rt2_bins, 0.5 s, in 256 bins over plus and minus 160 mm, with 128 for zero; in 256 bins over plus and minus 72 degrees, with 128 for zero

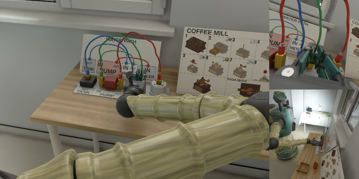R 790 -423 88, 99 -15 -3, -15 -99 0, 15. Camera -114 -459 619, 83 6 -55, 8 -100 1

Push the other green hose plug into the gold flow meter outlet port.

0 127 128 127 129 128 128 196
